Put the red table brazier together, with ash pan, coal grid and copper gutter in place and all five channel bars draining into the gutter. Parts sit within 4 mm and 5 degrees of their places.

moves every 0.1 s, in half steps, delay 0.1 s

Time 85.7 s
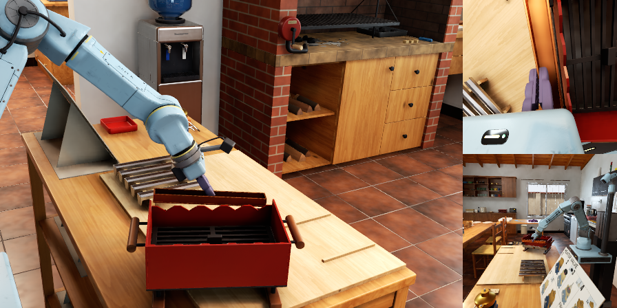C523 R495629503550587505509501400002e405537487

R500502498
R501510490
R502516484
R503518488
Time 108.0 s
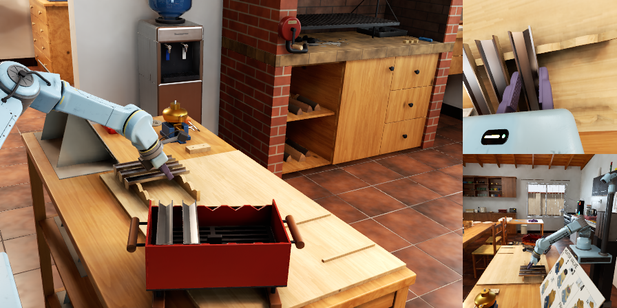C523 R464654576543586526550501413029e386576514

hold
R500484500
R500466498
R503464490500496500500
R510472477500492500500
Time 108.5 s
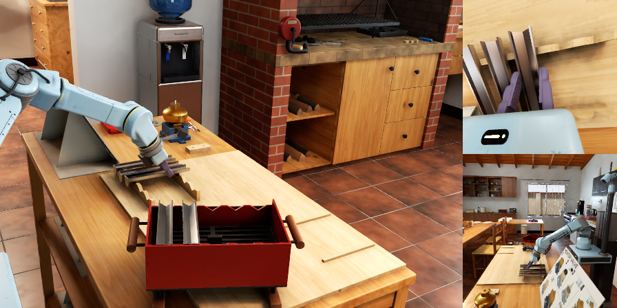C523 R464650575543586526550500414029e386573512

R521470453500484502500
R529462432500474502500
R535454420498468502500
R535452416498466502500
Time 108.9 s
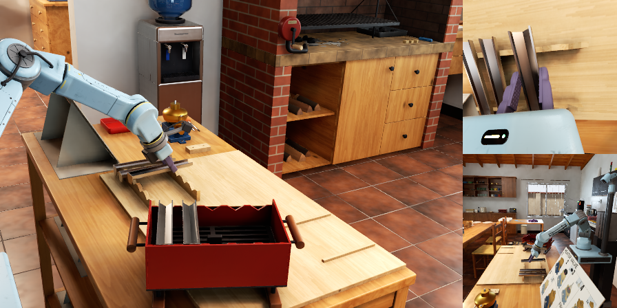C523 R469643564539586532563501422029e396555503

R537450415498464502500
R539448415498464500500
R539450415498464500500e578430407
R539454413498464502500e572442407
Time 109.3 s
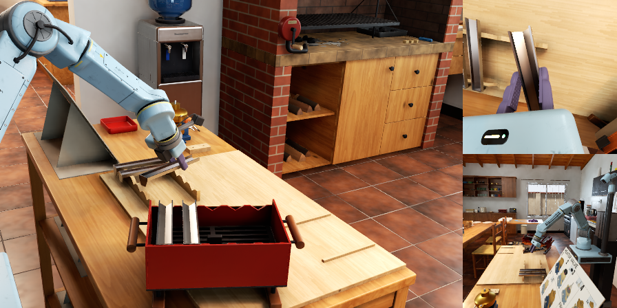C523 R478632546529587540582500442029e413536483

R540458411498464502500e559456415
R538462409498462502500e550466422
R538468405498464502500e543474431
R538474403498466502500
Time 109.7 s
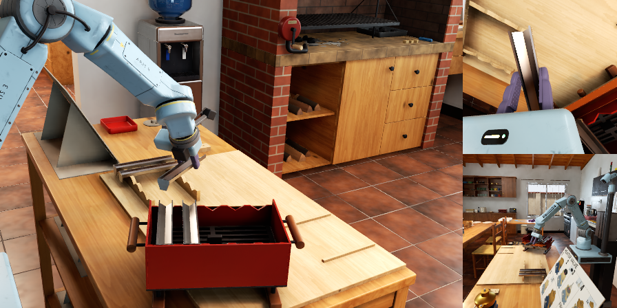C523 R486622526516587546594500467029e424528465

R536482403498468500500
R537486399498468500500
R535496400498470502500
R533502398498472502500
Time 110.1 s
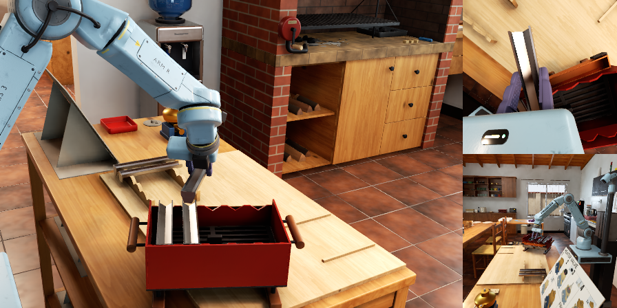C523 R494618504505588548600500491029e432525453

R530508406498476500500
R523510421500482500500
R516510444498488502500
R510506463498492500500
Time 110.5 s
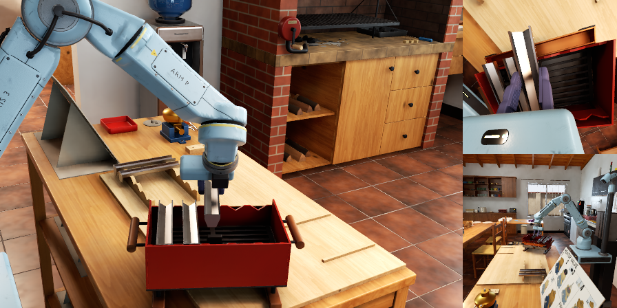C523 R500620485497588548600500507029e438526447

R506504483
hold
R500500500
hold
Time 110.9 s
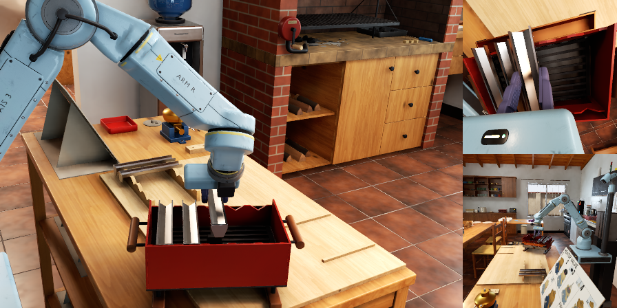C523 R501621482496588547599500510029e439527446

R500502500
R500518500500500502500
R500532500
R502536502500498502500
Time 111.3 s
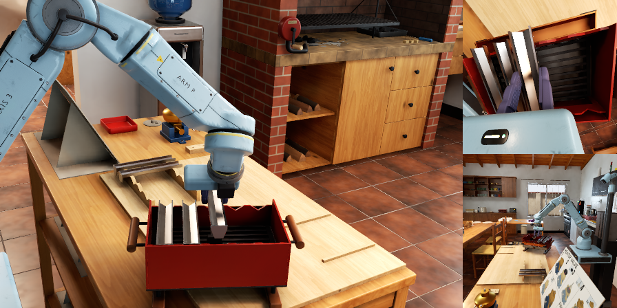C523 R501623482495588547600500510029e441528447

R500534500
R500528500
R500518500
hold
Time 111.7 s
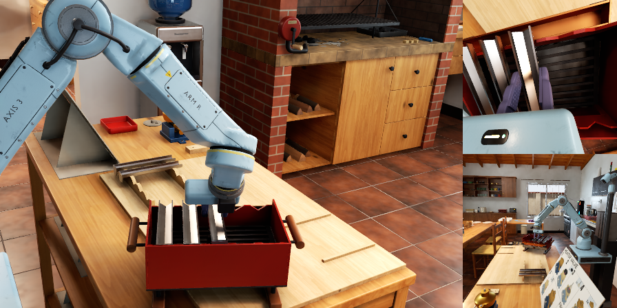C523 R501630482494588548599501511029e444531448

hold
hold
R500502500500500500510
R500502500500500500505
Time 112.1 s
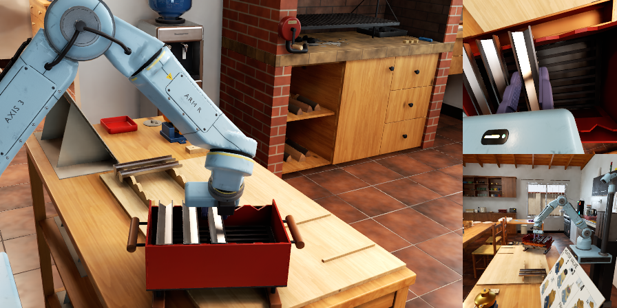C523 R501631482494588548599501511031e444531448

hold
hold
hold
hold
R500492500
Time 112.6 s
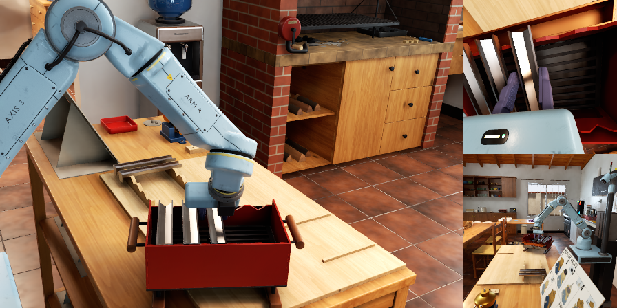C523 R501631482494588548599501511034e444531448

R502478500
R502470502
R501472506
R497478525500502500500
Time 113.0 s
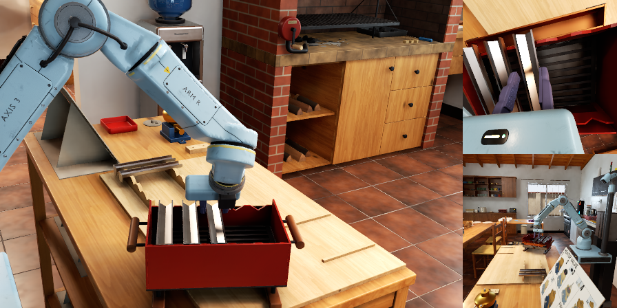C523 R501625483494588548599501511034e442529447

R490486551500508500500
R480498577500514500500
R472508592500520500500
R466514596502526500504
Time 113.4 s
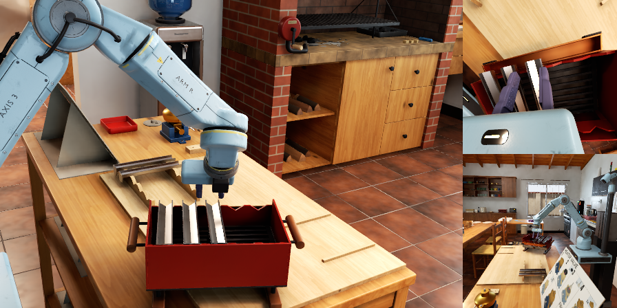C523 R497624498498588548600501501034e437529453

R463518599502528498500
R462518597500530498500
R460520597500532500500
R460522595502532500500
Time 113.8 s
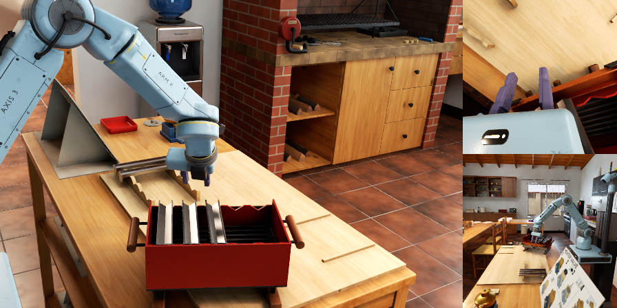C523 R489629520510588547598501478038e430530465

R460524593502532498500
R458524593500534498500
R458524593500534500500
R458524593502534498500
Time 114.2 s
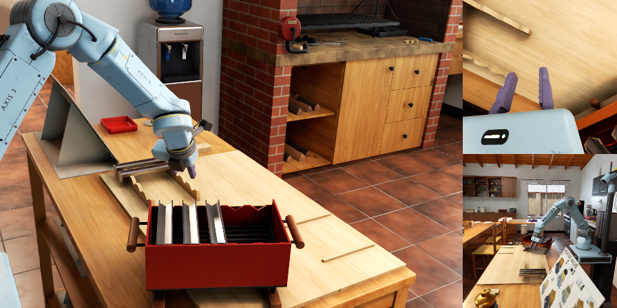C523 R479634540522588543589501454038e419536480

R458524593502534498500
R458524593500534498500
R460524595500534498500
R458522595502534498500
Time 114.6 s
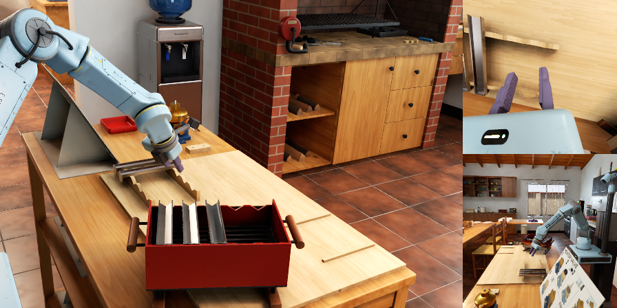C523 R470640561533587536574500432038e400551499

R458522593502532498500
R460520589500530498500
R464518578500528500500
R473512561502522500500
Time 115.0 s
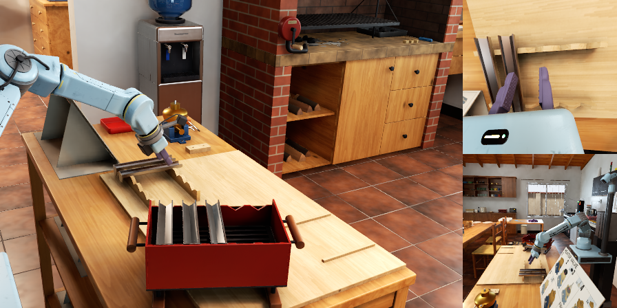C523 R461644580541587528556500417038e386572512

R482508540502514498500
R490504523500508498500
R497502508500504500500
hold
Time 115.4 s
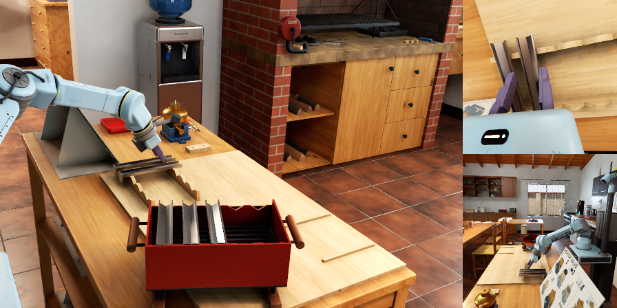C523 R458645586543587525550500413038e384579514

hold
R500516502
R500530502
R498536502
